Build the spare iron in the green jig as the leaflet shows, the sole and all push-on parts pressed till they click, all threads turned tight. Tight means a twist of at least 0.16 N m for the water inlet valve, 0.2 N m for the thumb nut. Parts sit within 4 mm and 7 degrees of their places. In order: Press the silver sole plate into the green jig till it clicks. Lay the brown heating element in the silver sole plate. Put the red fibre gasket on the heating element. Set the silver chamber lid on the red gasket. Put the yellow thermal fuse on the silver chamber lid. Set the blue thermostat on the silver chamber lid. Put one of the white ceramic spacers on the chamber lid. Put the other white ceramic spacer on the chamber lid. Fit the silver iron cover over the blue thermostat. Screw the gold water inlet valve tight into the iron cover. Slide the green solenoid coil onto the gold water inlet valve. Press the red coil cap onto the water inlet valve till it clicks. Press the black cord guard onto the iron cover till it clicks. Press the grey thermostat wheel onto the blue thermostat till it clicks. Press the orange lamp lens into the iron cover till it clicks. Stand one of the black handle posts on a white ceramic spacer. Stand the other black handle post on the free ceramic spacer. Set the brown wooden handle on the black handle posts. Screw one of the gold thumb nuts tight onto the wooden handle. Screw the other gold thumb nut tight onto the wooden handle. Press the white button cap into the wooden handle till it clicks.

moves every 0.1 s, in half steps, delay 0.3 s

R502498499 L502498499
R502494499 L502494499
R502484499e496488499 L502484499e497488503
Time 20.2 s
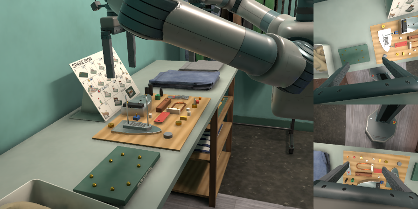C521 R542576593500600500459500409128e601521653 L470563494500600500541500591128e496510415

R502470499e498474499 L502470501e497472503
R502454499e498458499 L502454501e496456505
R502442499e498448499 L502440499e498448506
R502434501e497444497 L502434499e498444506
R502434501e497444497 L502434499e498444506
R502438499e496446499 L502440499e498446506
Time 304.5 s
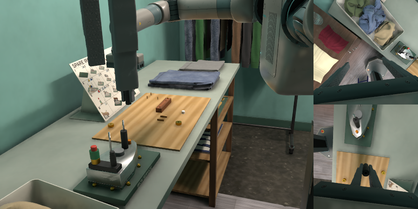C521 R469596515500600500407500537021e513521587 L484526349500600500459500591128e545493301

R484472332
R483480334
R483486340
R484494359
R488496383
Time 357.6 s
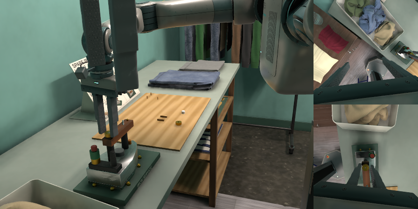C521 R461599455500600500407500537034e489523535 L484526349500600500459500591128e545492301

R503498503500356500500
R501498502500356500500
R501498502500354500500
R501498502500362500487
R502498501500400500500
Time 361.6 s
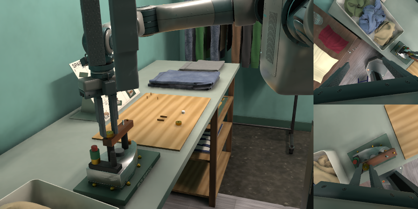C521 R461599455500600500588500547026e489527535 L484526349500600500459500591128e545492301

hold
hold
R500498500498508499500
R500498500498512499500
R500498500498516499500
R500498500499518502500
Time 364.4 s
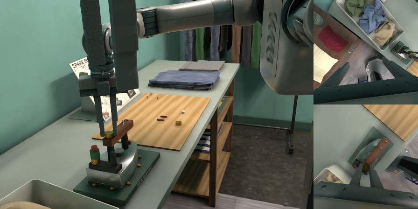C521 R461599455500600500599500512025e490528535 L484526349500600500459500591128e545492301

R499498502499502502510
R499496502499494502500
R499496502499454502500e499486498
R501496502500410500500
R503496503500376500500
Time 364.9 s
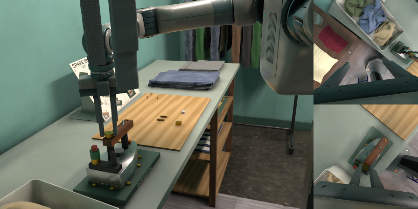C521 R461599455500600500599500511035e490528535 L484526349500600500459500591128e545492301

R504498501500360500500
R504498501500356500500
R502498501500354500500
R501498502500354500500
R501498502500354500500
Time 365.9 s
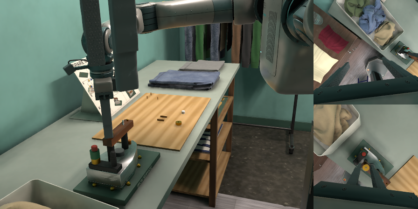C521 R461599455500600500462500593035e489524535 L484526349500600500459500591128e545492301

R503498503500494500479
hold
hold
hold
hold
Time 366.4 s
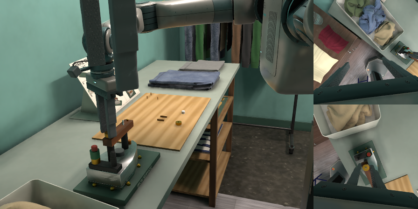C521 R461599455500600500441500581025e489523535 L484526349500600500459500591128e545492301

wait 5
R503498503500510500500
R503498503500520500500
R503498503500528500500
R503498503500530500500
hold
hold
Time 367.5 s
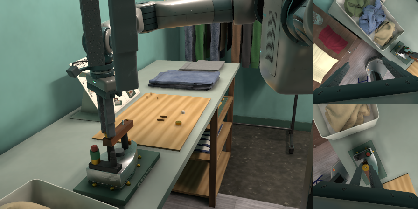C521 R461599455500600500446500584025e489524535 L484526349500600500459500591128e546492301

R504498501500506500500
hold
hold
hold
R504498501500504500514
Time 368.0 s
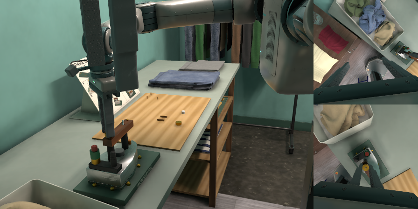C521 R461599455500600500454500589025e489524535 L484526349500600500459500591128e546492301

hold
hold
hold
hold
hold
R503480505500498500504
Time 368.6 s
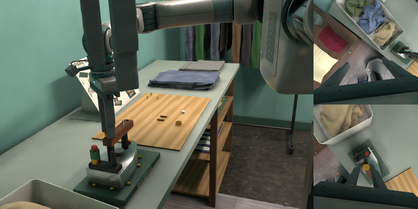C521 R461599455500600500456500590039e489524535 L484526349500600500459500591128e546492301

R506464508500496500500
R511454520498492499500
R522460535498486499500
R533474561500476500500
R549490586500466500500
R563502612500454500500
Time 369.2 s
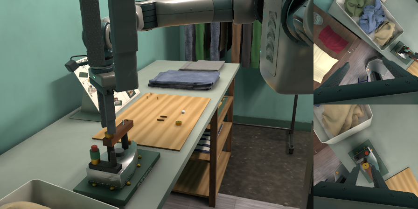C521 R462594456500600500453500588043e490521538 L484526349500600500459500591128e545492301

R574508630500442500500
R582514642500432500500e557502642
R587520646501424498500e567504643
R587532646501420498500e576508639
R583544643501416498500
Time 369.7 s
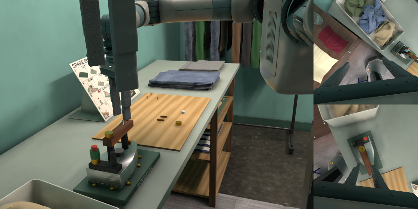C521 R473592476499600500429500571043e497520562 L484526349500600500459500591128e546492301

R581558638501414498500
R579566636501414498500
R580572634501416498500
R578574633502418501500e612520605
R578576633502422501500
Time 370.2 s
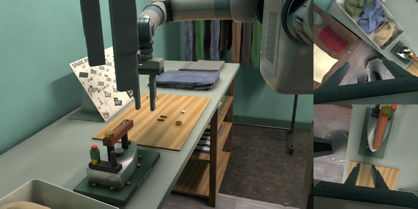C521 R490601505500600499402500520043e515524590 L484526349500600500459500591128e546492301

R578574633502426501500
R576574631501434498500
R572570623500442500500
R564562609500456500500
R553550589500470500500e591500539
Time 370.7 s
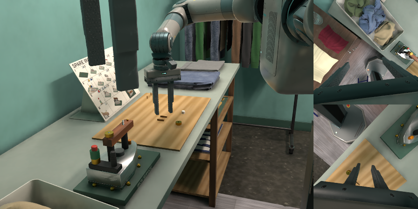C521 R506617533500600500407500464043e541528610 L484526349500600500459500591128e546492301

R538536564502482501500e562496525
R525522544
R515512523
hold
R503500503
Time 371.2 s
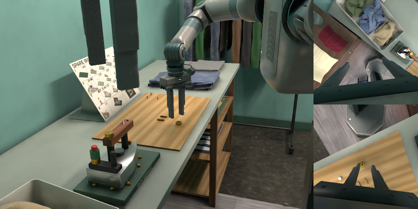C521 R517628552500600499419500441043e560528619 L484526349500600500459500591128e545492301

hold
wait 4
R501500498
hold
hold
R500498500
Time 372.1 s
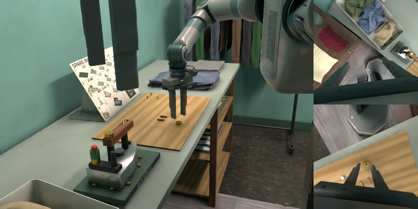C521 R518629554500600500420500440043e561528619 L484526349500600500459500591128e545492301

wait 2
R501512498
R501524498
R502536499
R502538499
R502534501
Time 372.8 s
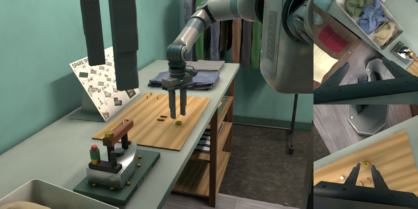C521 R518630554500600500420500440043e560529619 L484526349500600500459500591128e545492301

R502526499
R502514501
hold
hold
R502500501500500500476
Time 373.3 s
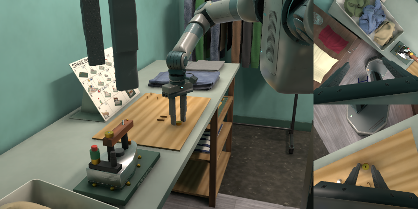C521 R518637553500600500420500440043e559532618 L484526349500600500459500591128e545492301

hold
hold
hold
hold
hold
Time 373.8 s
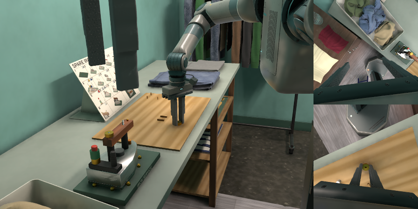C521 R518638554500600500420500440025e559532618 L484526349500600500459500591128e545492301

R502486501500500500490
R501470498
R498448493500496500500
R492436485500490500500
R480430466500478500500e465472491
R464434442500466500500
R448434415500450500500
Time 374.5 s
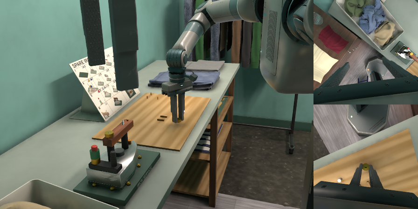C521 R517631553500600500421500439024e559530618 L484526349500600500459500591128e545492301

R434432393500436500500
R427428381500424500500e360468420
R424426376500414500500e359458410
R424426374498408499500
R424426376498404499500
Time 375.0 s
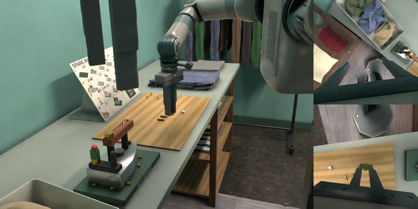C521 R506617536500600500448500415024e539525610 L484526349500600500459500591128e545492301

R424426374498404501500
R423426373499404502500
R423432373499406502500e405454383
R421436371499410502500e413456377
R421448373498420501500
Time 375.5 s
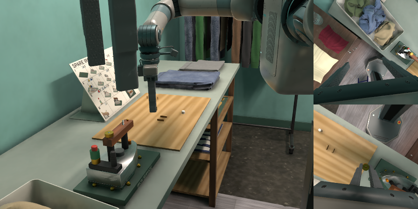C521 R491604512501600500506500400024e518517593 L484526349500600500459500591128e545492301

R424462376498432501500
R434474391499450502500
R446482409499466502500
R462488436499482502500
R476492458
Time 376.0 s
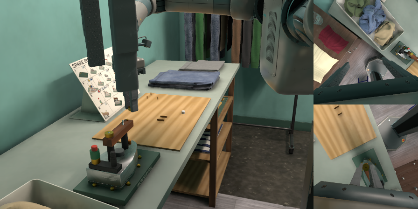C521 R473592483501600500563499423024e498509563 L484526349500600500459500591128e546492301

R487494480
R496496493
hold
hold
hold
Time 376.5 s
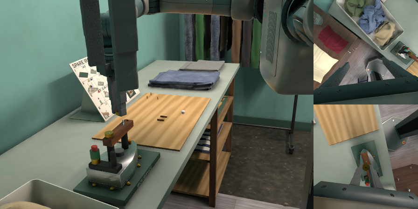C521 R467591474500600500569500428024e494509554 L484526349500600500459500591128e545492301

hold
hold
R503498503
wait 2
R510508509
R517516515
R517520515
R512518509
R505516504
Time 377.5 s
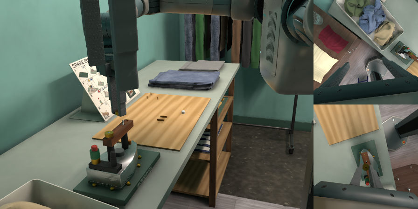C521 R468592475500600500569500428024e494510555 L484526349500600500459500591128e545492301

R502518501
R502516501
R501516502
R503514503
R503514503
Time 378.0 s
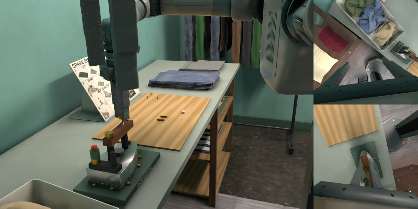C521 R469596476500600500569500428024e494513556 L484526349500600500459500591128e546492301

hold
hold
hold
hold
R501500502500542500505e500496500
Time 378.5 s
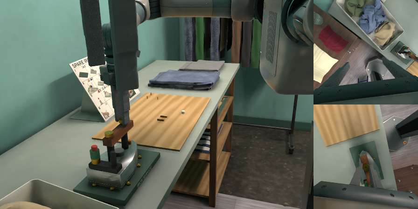C521 R469599476500600500569500428024e494514555 L484526349500600500459500591128e546492301

R501500502500586500500
R501498502500620500500
R501498502500632500500
R503498503500634500500
R504498501500636500500
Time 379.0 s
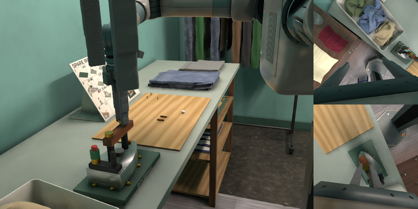C521 R469599476500600500547500412024e494514555 L484526349500600500459500591128e545492301

R504498501500636500500e499502498
R502498501500636500500
R502498501500634500500
R502498499500634500500e499502496 Le498500501
R502498499500636500500
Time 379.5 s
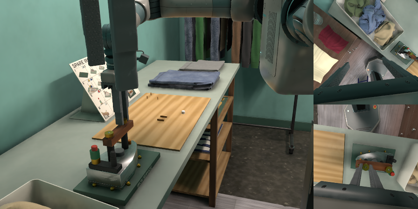C521 R469599476500600500445500416025e494514556 L484526349500600500459500591128e546492301

R502498499498636499500
R501498498498636499500
R501498498498636499500e500500500
R501498498500636500500
R499496498500636500500
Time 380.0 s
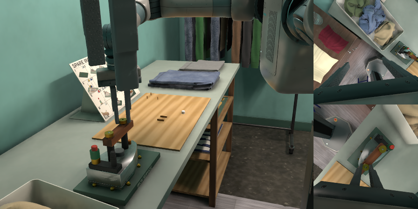C521 R469599476500600500401500488025e494514556 L484526349500600500459500591128e546492301

R499496498500636500500
R499496498499636502500
R498496499499636502500e501500498
R496496499499636502500
R496496499499636502500
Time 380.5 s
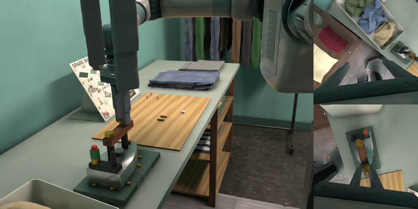C521 R470599476501600501442500581025e494515555 L484526349500600500459500591128e546492301

R496496499499636502500
R496496501499636502500
R496496501499636502500e500500500
R498496501501636502500
R497496503501636502500
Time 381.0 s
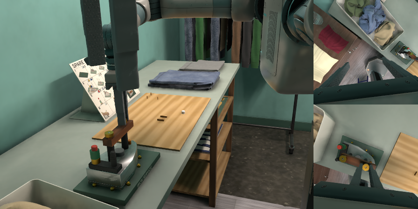C521 R470599476501600500535500594024e494516556 L484526349500600500459500591128e546492301

R497496503502636501500
R497494503500628500500e499500498
R499494504500592500500
R499494504500552500500
hold
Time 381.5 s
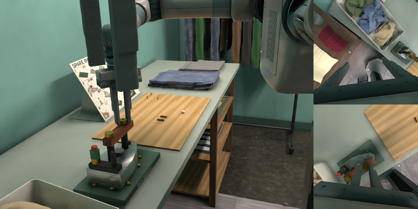C521 R470599476500600499597500525025e494516556 L484526349500600500459500591128e546492301

hold
hold
hold
R499492504502500501510
R499490504502492501500
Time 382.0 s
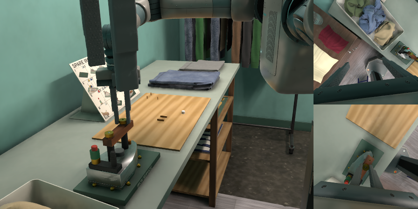C521 R469599476500600499600500502024e494516556 L484526349500600500459500591128e546492301

R501492502500454500500
R502496501500408500500
R502498501499374502500
R504498501499360502500
R503498503499356502500e499498496
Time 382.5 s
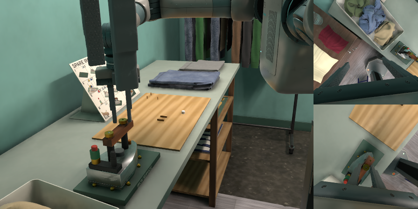C521 R469598476500600500597500523034e494515556 L484526349500600500459500591128e546492301

R503498503500356500500
R501498502500354500500
R502498501500354500500
R502498501500354500500e500496500
R501498502499354502500
